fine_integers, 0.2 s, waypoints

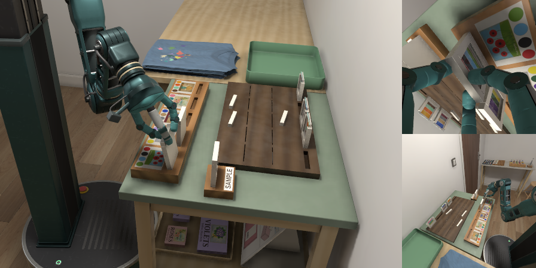R 321 -330 111, 42 -4 -91, -29 94 -17, 28, tips 0 -29 153, 6 4 147, -26 15 153. Base. Camera 376 -1119 649, 4 83 -56, 100 -2 3
32132,-32988,11124,-4568,26775,-1522,2751,0,-2910,15282,635,367,14745,-2575,1487,15272,0,0,0

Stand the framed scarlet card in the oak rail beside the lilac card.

32271,-32860,10960,-4603,26848,-1607,1366,0,-2207,15048,-1145,-722,13273,-1652,931,14928,-5,0,3
